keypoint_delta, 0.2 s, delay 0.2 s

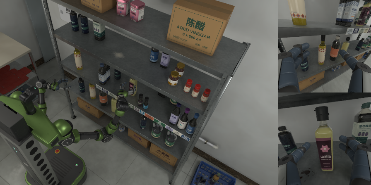R 28 1336 1278, 51 0 86, 86 0 -51, 76, tips 0 -47 145, 12 46 146, -12 46 146. L -554 1527 1439, 88 12 47, 47 0 -88, 80, tips 0 49 146, 12 -48 147, -12 -48 147. Base. Camera 2442, 6 74 67, 100 -8 0

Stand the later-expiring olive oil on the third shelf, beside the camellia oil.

R458499428495501502503501498t500500500i500500500m500500500 L556597512499513516480511516t500500500i500500500m500500500 B500500500
